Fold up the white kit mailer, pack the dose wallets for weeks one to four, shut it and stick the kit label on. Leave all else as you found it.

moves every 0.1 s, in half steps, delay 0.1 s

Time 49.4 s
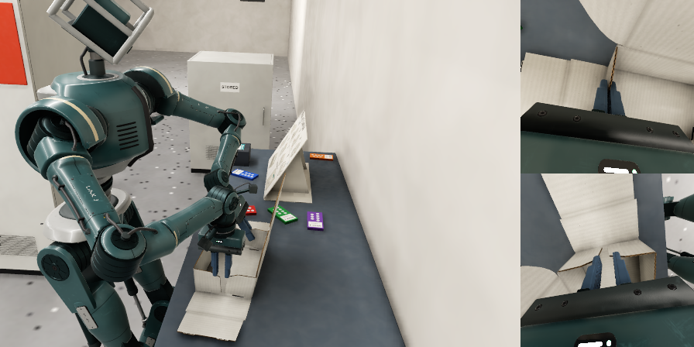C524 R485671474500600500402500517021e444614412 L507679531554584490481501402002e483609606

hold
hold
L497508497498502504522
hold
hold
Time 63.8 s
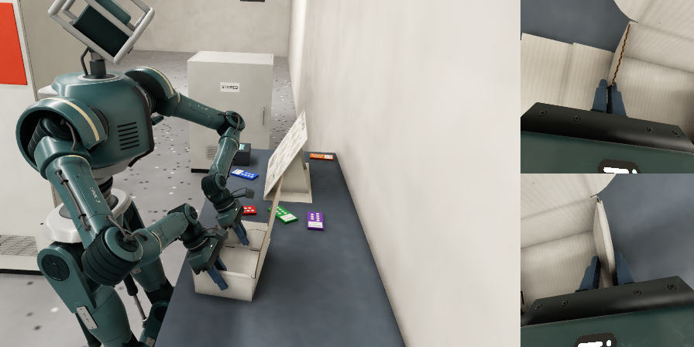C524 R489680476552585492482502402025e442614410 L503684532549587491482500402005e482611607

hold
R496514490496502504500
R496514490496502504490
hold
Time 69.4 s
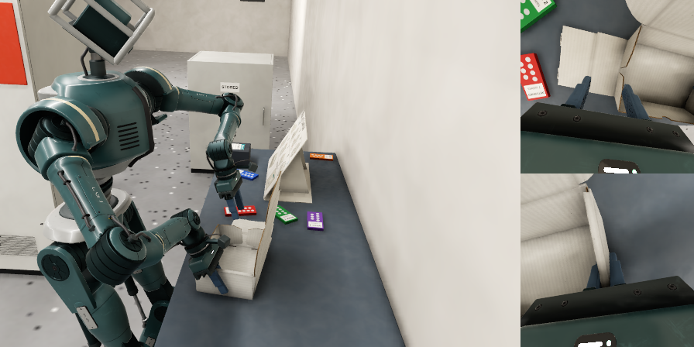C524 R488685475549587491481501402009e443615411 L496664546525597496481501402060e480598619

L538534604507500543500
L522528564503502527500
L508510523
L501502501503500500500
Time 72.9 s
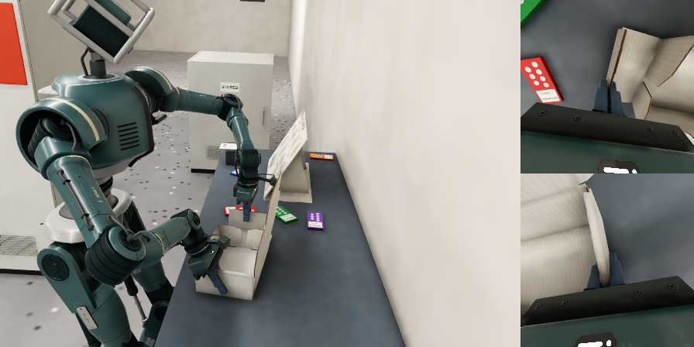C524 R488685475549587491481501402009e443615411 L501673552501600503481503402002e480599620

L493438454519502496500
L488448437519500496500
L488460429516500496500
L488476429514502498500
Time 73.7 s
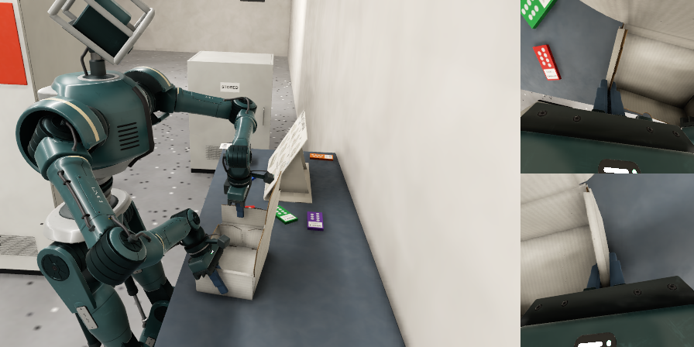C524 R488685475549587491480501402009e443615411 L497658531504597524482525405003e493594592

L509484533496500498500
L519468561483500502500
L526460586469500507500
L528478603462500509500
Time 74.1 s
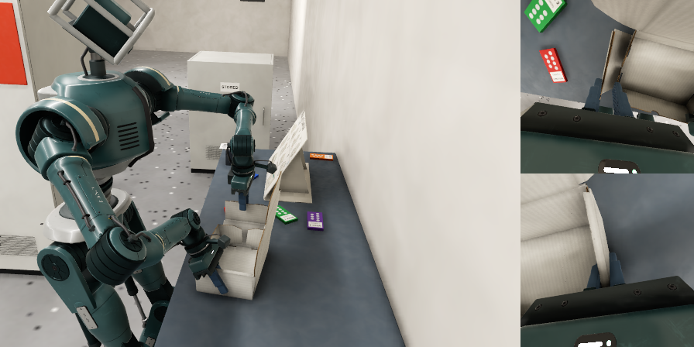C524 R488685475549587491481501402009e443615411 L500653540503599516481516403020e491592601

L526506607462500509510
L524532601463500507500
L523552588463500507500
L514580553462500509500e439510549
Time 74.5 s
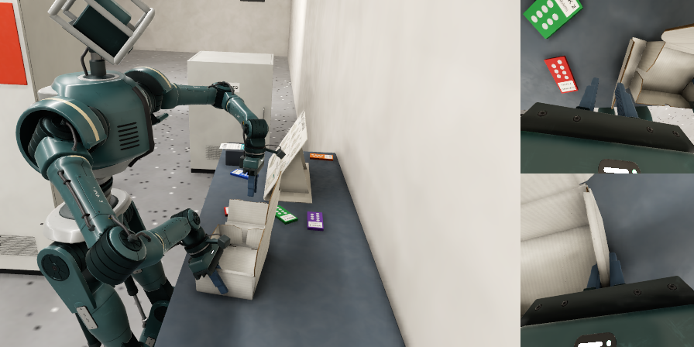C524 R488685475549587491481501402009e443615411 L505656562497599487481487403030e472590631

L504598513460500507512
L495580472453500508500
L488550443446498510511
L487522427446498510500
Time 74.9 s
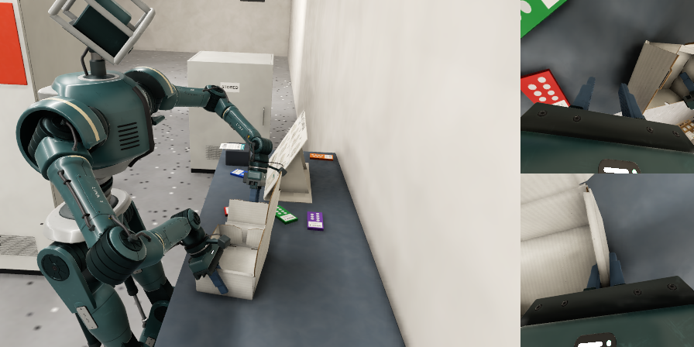C524 R488685475549587491481501402009e443615411 L506673563491589455483454413047e463595637

L487506425453500508500
L485494423470500506500
L484490425484500504500
L485488426
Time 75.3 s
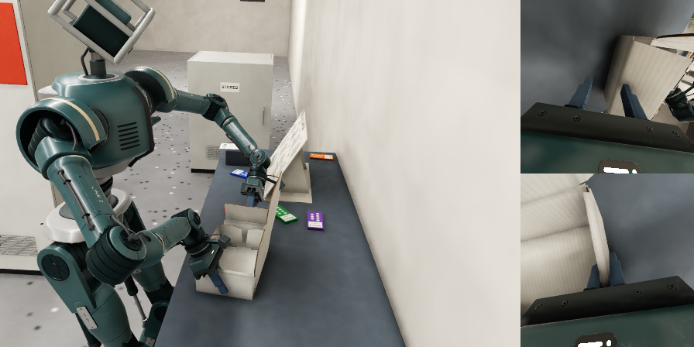C524 R488685475549587491481501402009e443615411 L503674550487573433486431429050e463603635

L485490432500500500500
L486490436504494493500
L488490440509488486507e527484482
L490498454519488479500e536470480
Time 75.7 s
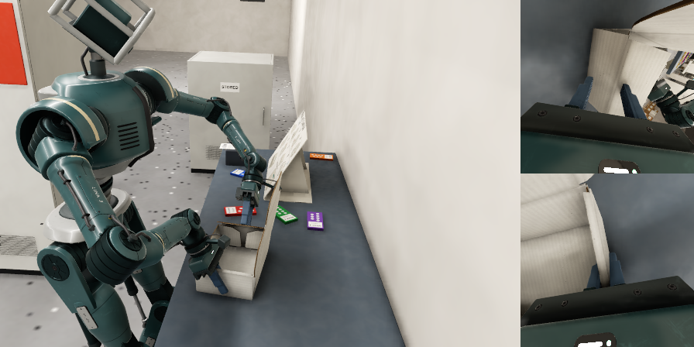C524 R488685475549587491481501402009e443615411 L500671534492572431486431429050e467605631

L495508472530488477500
L499514484535486473500
L502522490539486469500
L504528493542486463493
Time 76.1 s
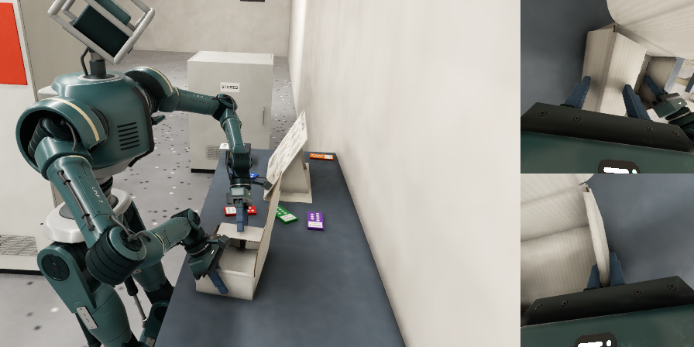C524 R488685475549587491481501402009e443615411 L499672528512585448483450415058e474601626

L507532499542488460500
L508530506539490460478
L510526510534494466500
L509522513526496473490
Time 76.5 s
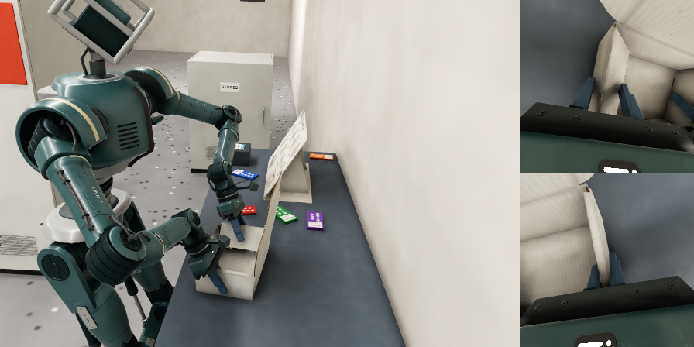C524 R488685475549587491481501402009e443615411 L500678529541588476481483403039e479608615

L508518514522498482490
L505512520519500491490
L506508521511500498490
L506504519506498500490
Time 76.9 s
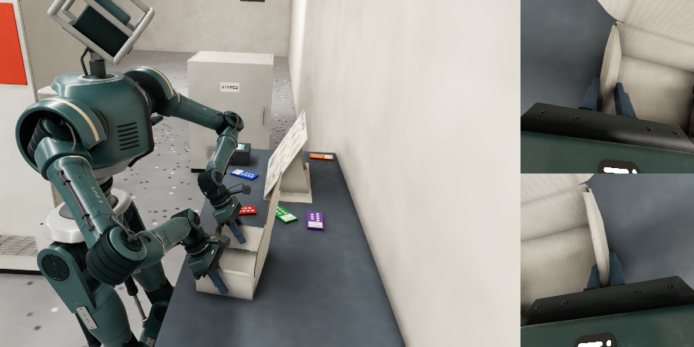C524 R488685475549587491481501402009e443615411 L501680530551585488480498402026e481612608

L507502513504498502490
L507502510504500502490
L505502509503500500491
L504502507503500500492
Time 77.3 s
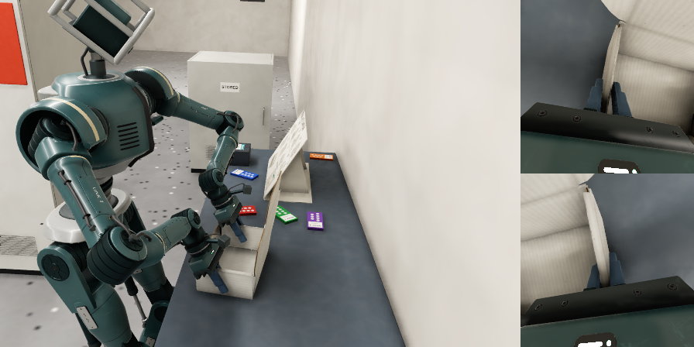C524 R488685476549587491481501402009e443615411 L501680532551586489480499402016e481612609

L504502507503500500492
L504502504501500501493
L503502503501500501494
L503500503501500501494
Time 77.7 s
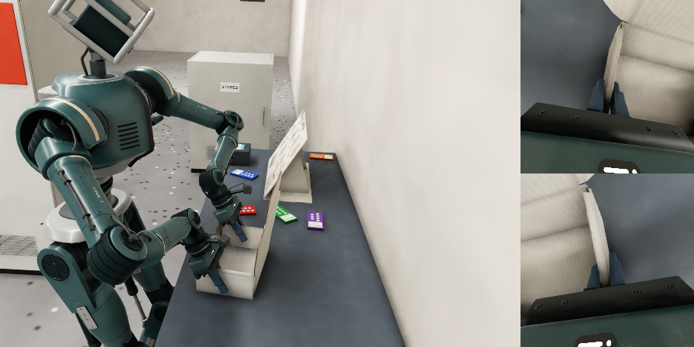C524 R488685476549587491480501402009e443615411 L502681532551586490481499402011e481612609

L501500501500500500495
L501500501500500500495
L501500501500500500495
hold
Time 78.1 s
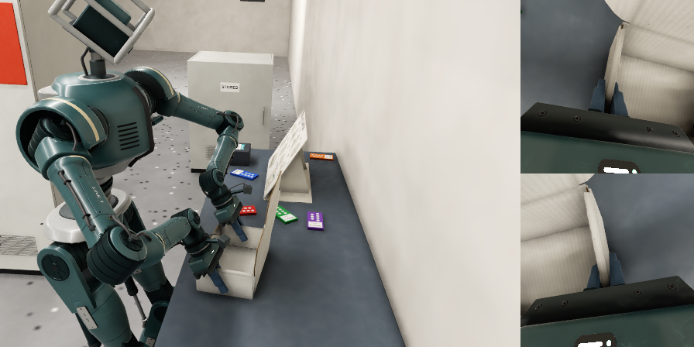C524 R488685476549587491480501402009e443615411 L502681532551586490481500402009e481612609

hold
hold
hold
hold
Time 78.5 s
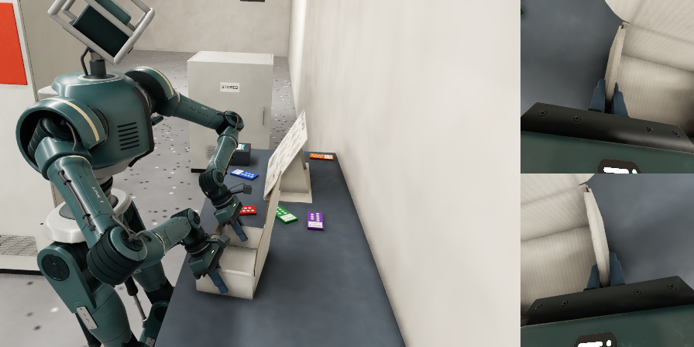C524 R488685476549587491480501402009e443615411 L502681533551586491481501402009e481612609

hold
R500510494497500497506 L500504500499502501506
R503510494 L500524500
R506512495 L500546500
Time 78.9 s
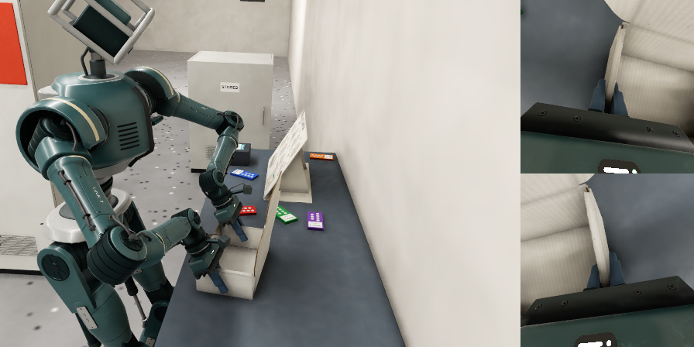C524 R488685476549587491480501402009e443615411 L502681532551586490481500402009e481612609

R506520495 L500554500499502501506
R504530496 L499552501
R504536496 L500544500
R503540494 L500542500
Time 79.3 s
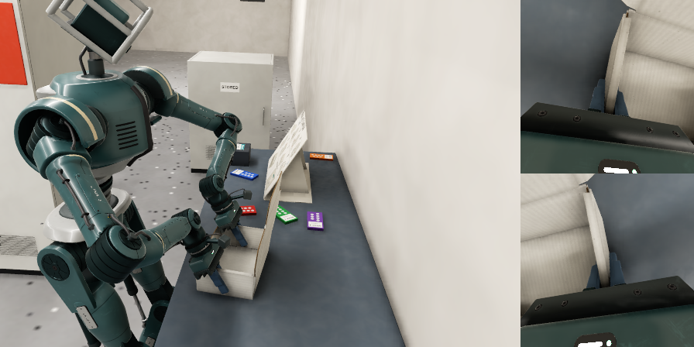C524 R489685476549587491480501402009e444615412 L502685533551586491481501402010e480614608

R503540494 L501540499499502499500
R503538494497500497506
hold
R506538495497500494500
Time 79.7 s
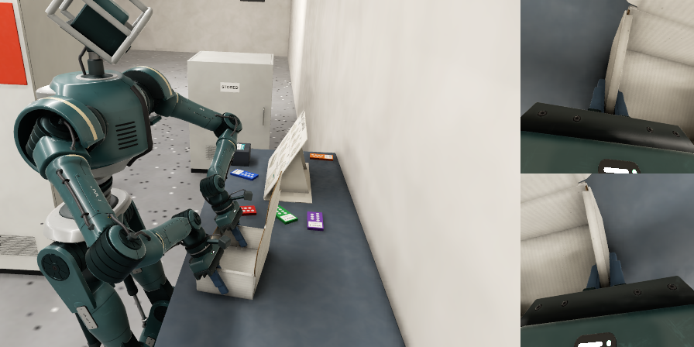C524 R489685476548587491480501402009e444615412 L501686533549587491481501402010e480614607

hold
hold
hold
R506536495
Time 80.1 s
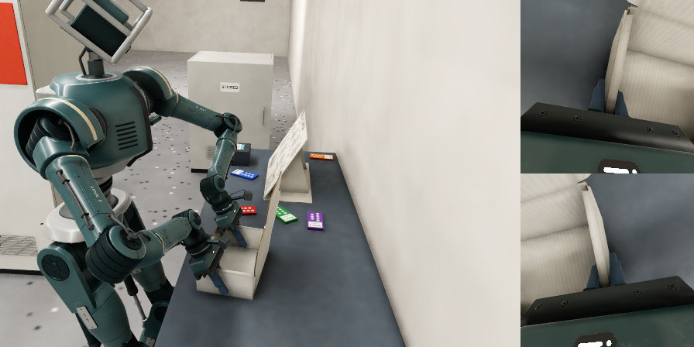C524 R489685476548587491480501402009e444615412 L501686533549587491481501402010e480614607

hold
hold
hold
hold
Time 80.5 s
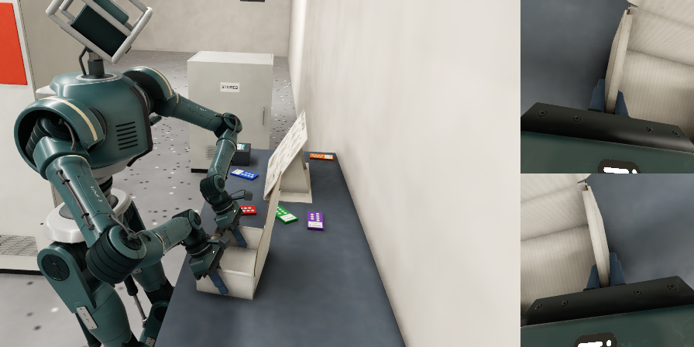C524 R489685476548587491480501402009e444615412 L501686533549587492481501402010e480614607

hold
hold
hold
R506536495497500494511 L504536499496502496510
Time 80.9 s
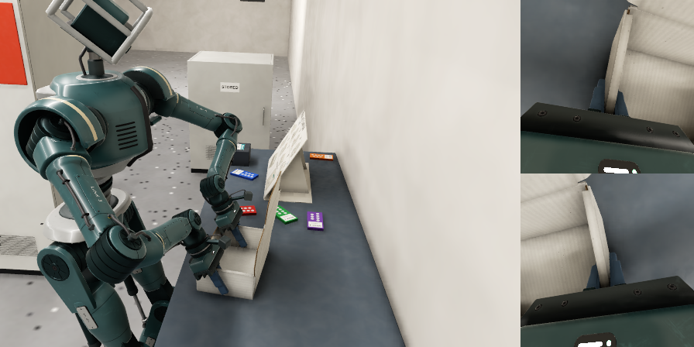C524 R489685476548587491480501402009e444615412 L501686533549587492481501402010e480614607

hold
hold
hold
L506536503502500493500
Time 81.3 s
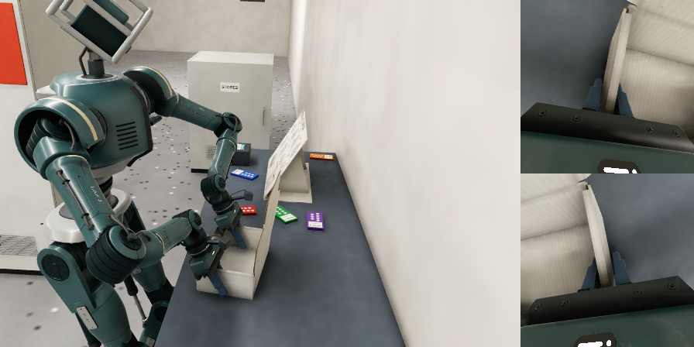C524 R488686476548587492481501402020e444615412 L501686532548587489480498402020e480614608

hold
R506528492 L506530503
R506514492 L506516503
R506500492 L507502504
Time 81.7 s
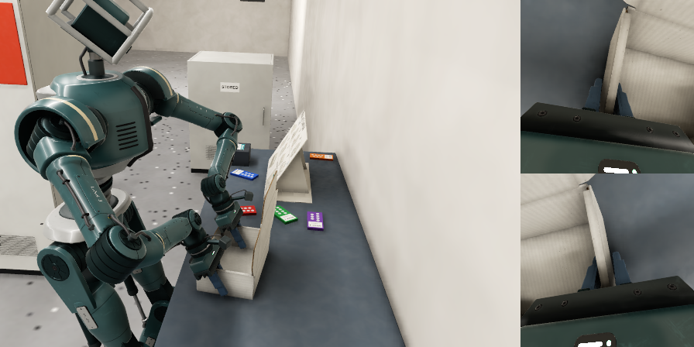C524 R488685476548588492481501402020e444615412 L501686532547588489480499402020e480613608

R506486495 L507490504
R506482497 L506486500
R503488500 L501490499
hold
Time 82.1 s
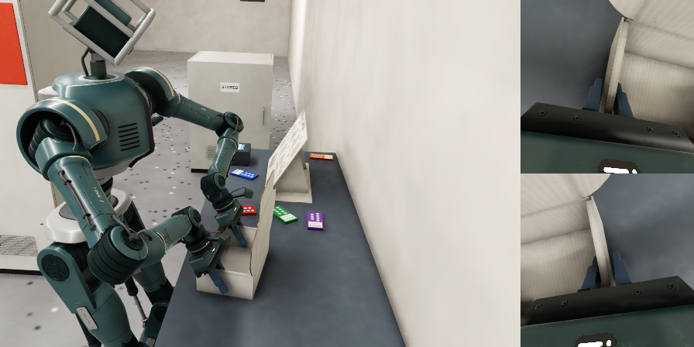C524 R489683475550586490480500402020e444614411 L502684533550586490481500402020e480613609

hold
hold
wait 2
R500504500 L500504500
hold
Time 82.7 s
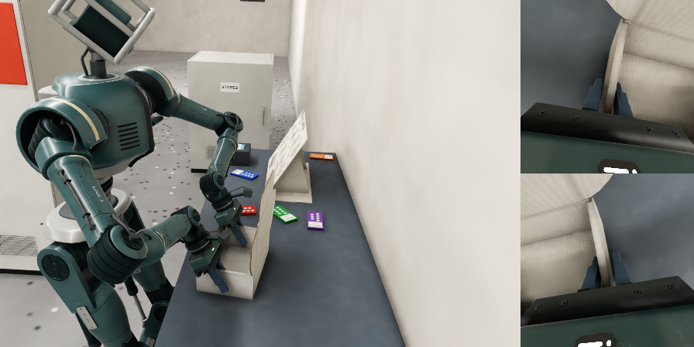C524 R489682475550586490480500402020e444614411 L502683533550586490480500402020e480613609

R500504500
hold
hold
R476462503 L477464505
R453422508 L454426510501500501500
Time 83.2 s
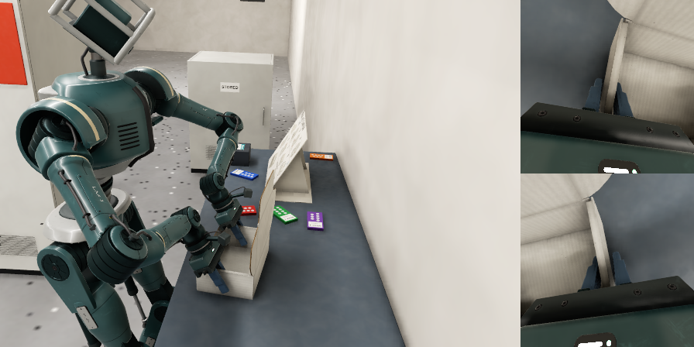C524 R489683475550586490480500402020e444614411 L502684533550586490480500402020e480613609

R442406505501500507500 L447410517501500507500
R441414492504500519500 L450416525504498516500
R440432463505500531500 L457432551508498529500
R437452436506500538500 L461450575510500537500
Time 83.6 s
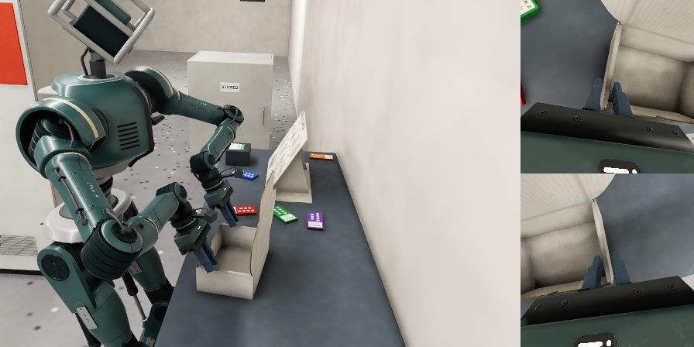C524 R479667476547588491481500402020e443608406 L493669535547588490480499402020e481606613

R435462422507500540500 L463460589509500541500
R435466416509500541500 L464464596509498541500
R436466414507500543500 L466466598509498541500
R440468422507500540500 L469470590509500538500
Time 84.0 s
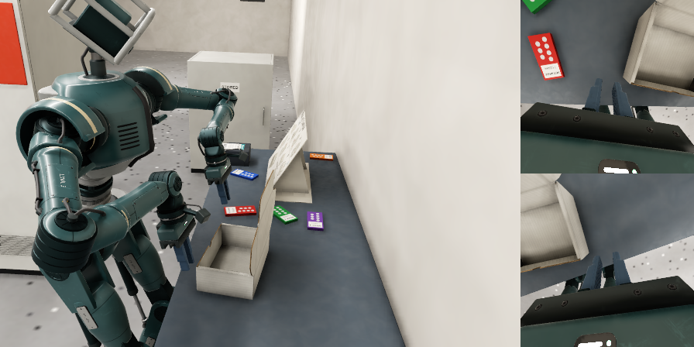C524 R464656460519598496481500402020e427595393 L483657554518598497481500402020e472594630

R462480451505500526500 L481482556505500526500
L494494520
L500500503
R501500499
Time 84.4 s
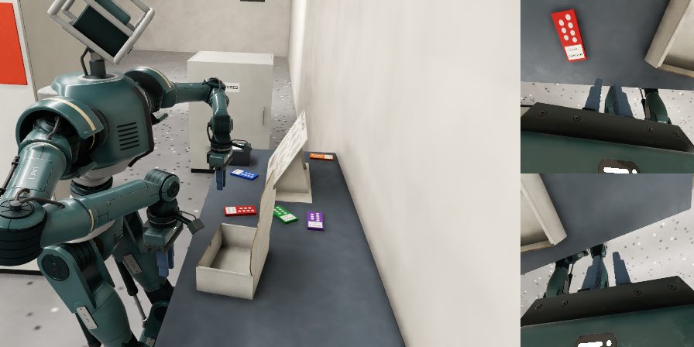C524 R456652450500600500482500402020e414589388 L479653566500600500481500402020e463588639

R499500499500500500500
hold
L501500501
L501498501
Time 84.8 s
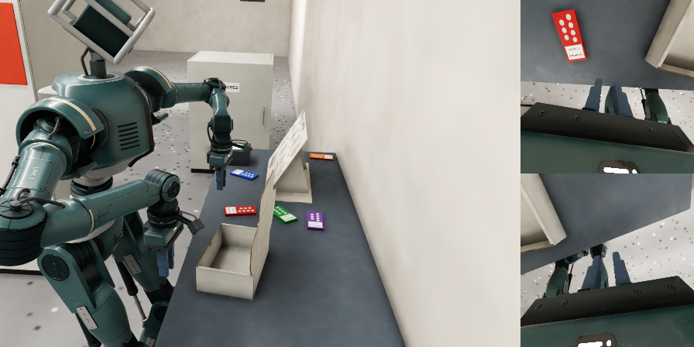C524 R456652449500600500482500402020e414589388 L479653566500600500482500402020e463588638

hold
hold
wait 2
B498502499
B497504498
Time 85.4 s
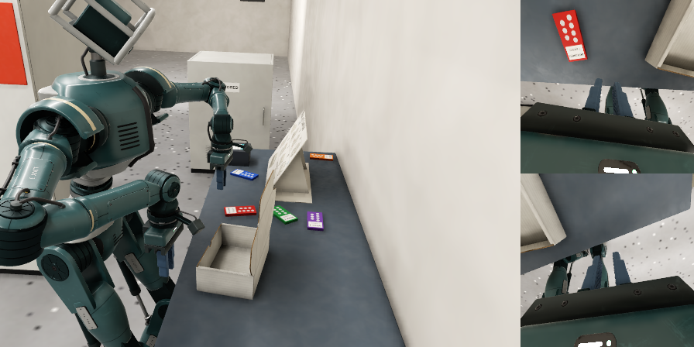C524 R456652449500600500482500402020e414589388 L479652566500600500482500402020e463588639

B496507497
B496509495
B494511494
B493512493
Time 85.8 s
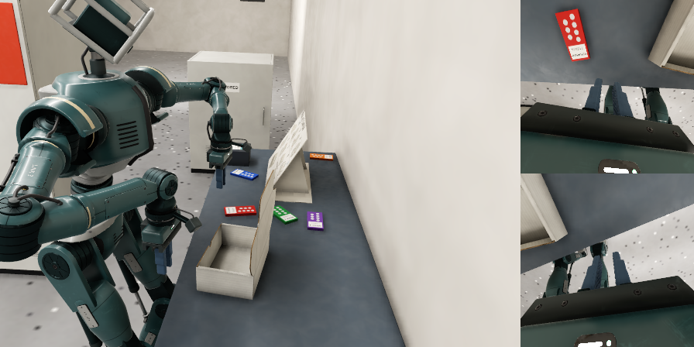C524 R454652452500600500481500402020e412589390 L478652569500600500480500402020e463588641

R500500500 B492515493
B491517491
B490519490
B489521489
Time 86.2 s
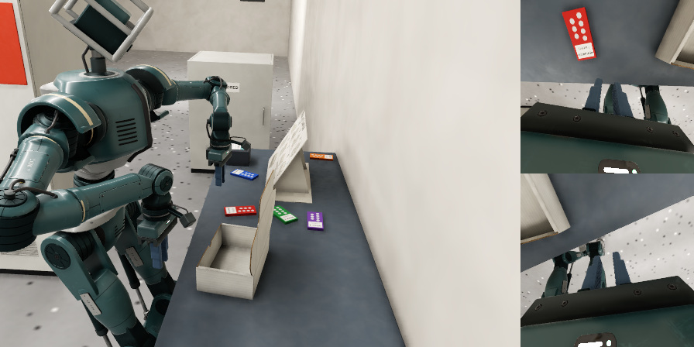C524 R450652458500600500478500402020e407589397 L477652574500600500478500402020e464588646

B487523488
B486524487
B486526486
B485528486
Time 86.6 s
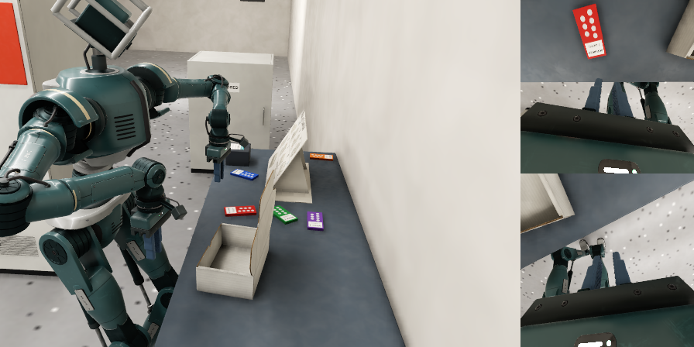C524 R444652467500600500475500403020e399589407 L475652582500600500474500403020e465588654

B484530485
B483531484
B483532483
B482533482
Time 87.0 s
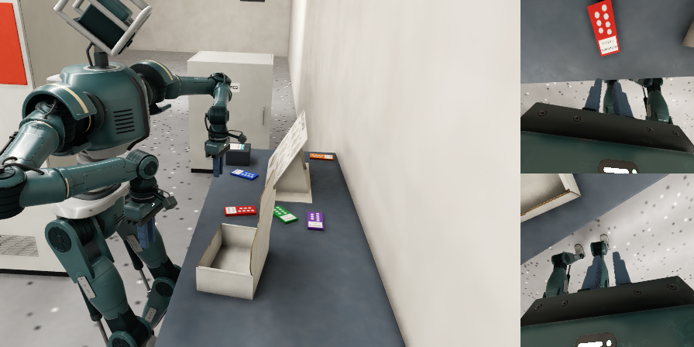C524 R437652479500600500470500405020e389589421 L473652592500600500470500405020e466588664

B482535482
B481537481
B480537480
B479538480
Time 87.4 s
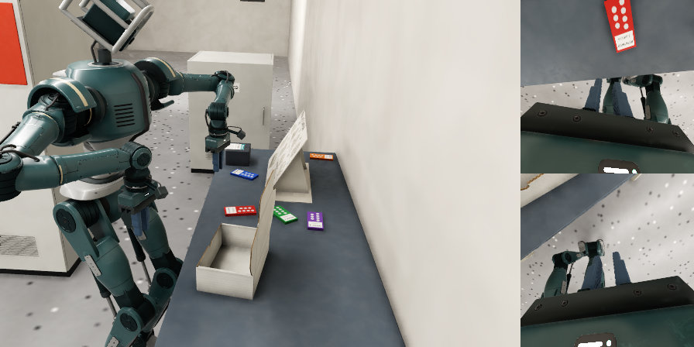C524 R429652493500600500465500406020e379589437 L472652604500600500465500406020e469588677

B479539480
B479540480
B479540479
B479540479
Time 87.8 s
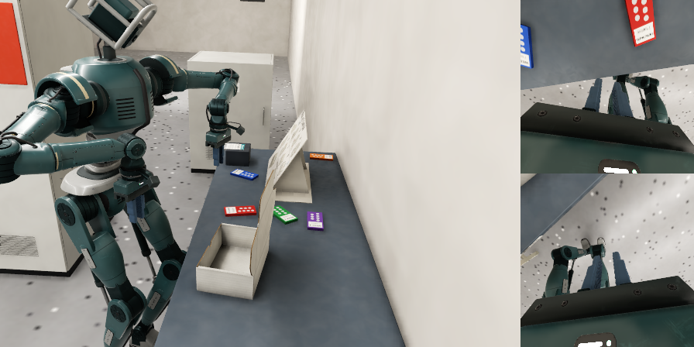C524 R422652510500600500459500409020e368589457 L472652618500600500459500409020e473588690

B478541478
B478542478
B478541478
B478541479
